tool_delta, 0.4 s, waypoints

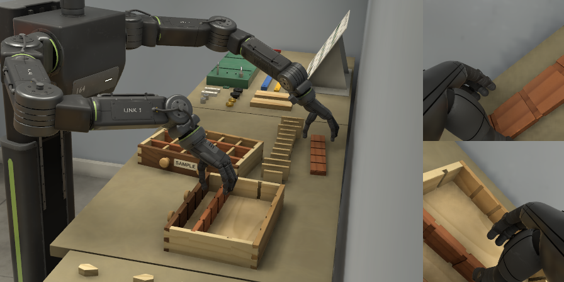R 36 631 1280, 3 100 -5, 98 -4 -21, 39, tips 13 13 104, 18 65 106, 3 65 105, -11 65 102, -23 67 92. L 358 681 1756, 0 100 0, -99 0 15, 71, tips 13 2 104, 18 -81 106, 3 -81 105, -11 -82 102, -23 -80 90. Base. Camera 720, 2 38 93, 100 -4 0

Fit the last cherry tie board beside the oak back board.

R500500500500500500505t500498500i500503500m500503500r500502500l500502500 L501500526500500500490t500495500i500504500m500503499r500507500l500504502 B500500500
